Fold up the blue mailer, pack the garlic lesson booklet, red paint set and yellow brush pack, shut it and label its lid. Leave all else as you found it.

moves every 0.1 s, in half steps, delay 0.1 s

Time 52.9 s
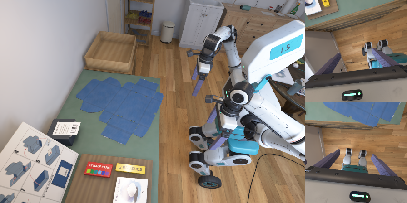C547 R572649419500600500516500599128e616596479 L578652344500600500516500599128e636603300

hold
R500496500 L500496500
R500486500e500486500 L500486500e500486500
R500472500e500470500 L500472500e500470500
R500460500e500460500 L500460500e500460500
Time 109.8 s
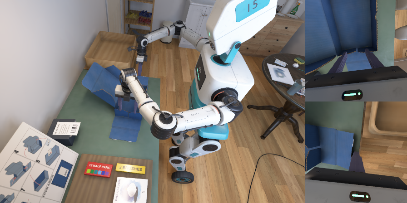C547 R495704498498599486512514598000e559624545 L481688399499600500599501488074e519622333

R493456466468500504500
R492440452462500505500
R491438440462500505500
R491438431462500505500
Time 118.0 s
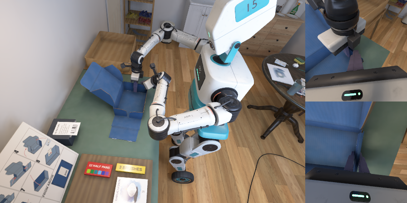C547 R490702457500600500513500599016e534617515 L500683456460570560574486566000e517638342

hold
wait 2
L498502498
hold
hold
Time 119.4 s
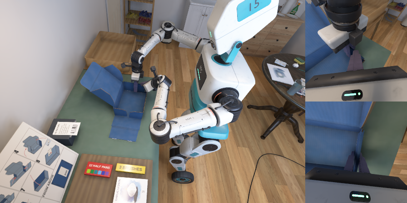C547 R490702457500600500513500599016e534617515 L500685456458566562574485566000e519642339

hold
R496504500500500500484
hold
hold
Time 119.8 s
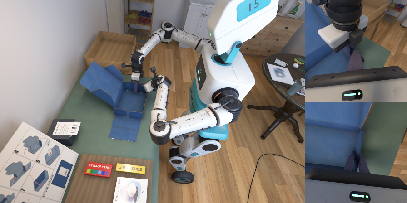C547 R490702457499600501513500599015e534617515 L500685456458566563574485565000e519642339

hold
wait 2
R496502494500500500508
hold
hold
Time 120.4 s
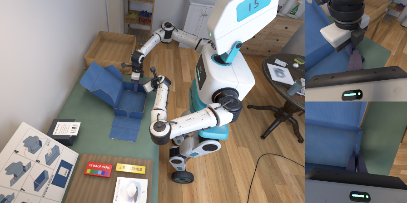C547 R490702458499600500513500599009e534617516 L499685455458566562574485566000e519642339

hold
R496504500
hold
hold
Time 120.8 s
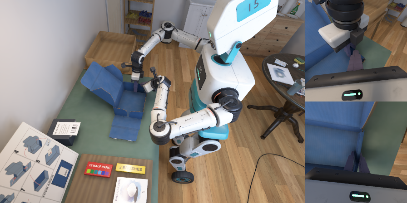C547 R490702457499600500513500599017e534617515 L499686455458566562574485566000e519642339

hold
hold
hold
R496504500500500498483 L502504500
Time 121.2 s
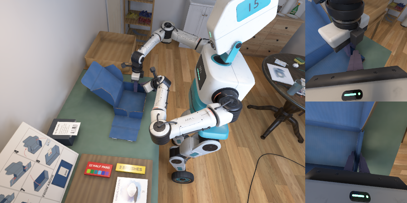C547 R490702457499600500513500599017e534617515 L499686455458566562574485566000e519642339

L500466498487496491500
L492448475487492489500e488440505
L483454439485486483500
L475480416484482479500
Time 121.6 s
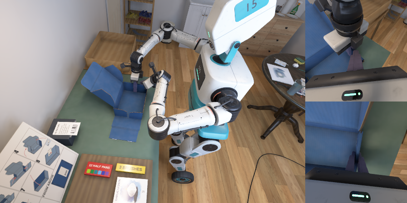C547 R490702457500600500513500599009e534617515 L498679451460574555569485571000e518632338

L473498410484478477500
L473504408482478477500
L473502408482478477500
L475504408482478475500e512474471
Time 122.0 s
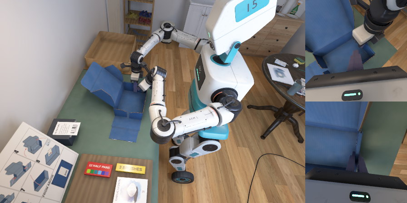C547 R489702457500600500513500599009e534617515 L492677431466586539555484582000e520628330

L475504408482478475500
L475502408482480477500
L477502408482480477500
L477502408482478477500
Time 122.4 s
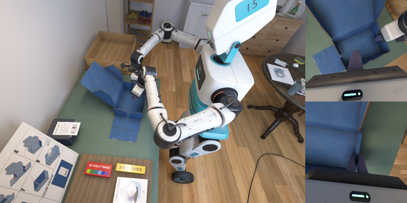C547 R489702457500600500513500599009e534617515 L487678411478595523538487592000e523624324

R500500500 L477502409482478477500
L477502409480480477500
L477504409482480479500e502484498
L477510406485482483500
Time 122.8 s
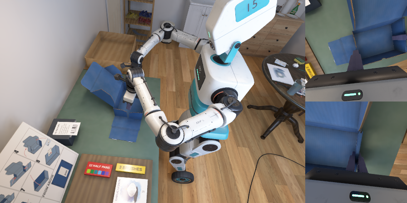C547 R490702457500600500513500599009e534617515 L481678391492599507521495598000e524621322

L476520402489488487500
L479532403493494492500
L479542407
L479550413
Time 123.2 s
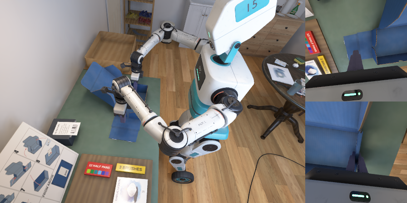C547 R489702457500600500513500599009e534617515 L476683370501600500513500599000e529624315

L480556421
L488574449e517522481
L494586480e508526493
L498572500e500522502
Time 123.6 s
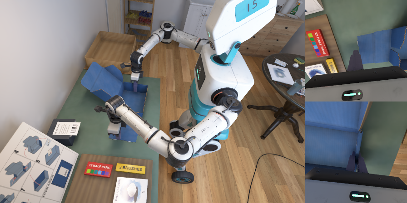C547 R490702457500600500513500599009e534617515 L473698356501600500513500599000e532629311

L501546510e498516504
L501518518
L504500522502500500500
L504482520512500499500
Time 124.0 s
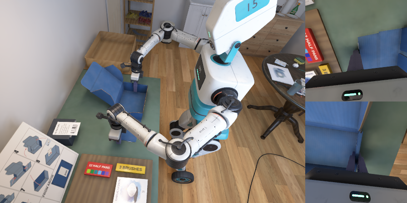C547 R490702457500600500513500599009e534617515 L473705358500600500513500599000e531631312

L501462518526500498500
L502450522534500495500
L504450532536500495500
L506456548534502497500
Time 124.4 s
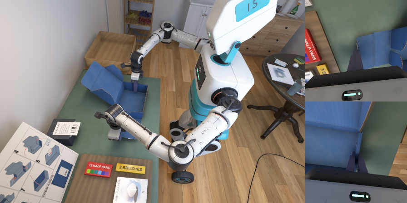C547 R490702458500600501513499599009e534617515 L473698361502598517512483598000e535631308

L508466550528502498500
L515484509504502500500
L519510458480502502500
L510544445472500502500
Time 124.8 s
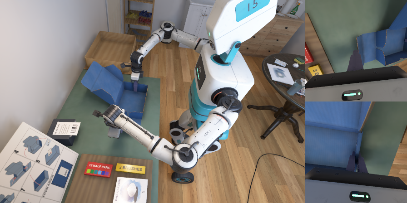C547 R490702458500600501511499599009e534617515 L475692364503597526513474596000e537630306

L501572458474500502500e496506504
L500564494490500501500
L502530522510500499500
L504488532526500498500
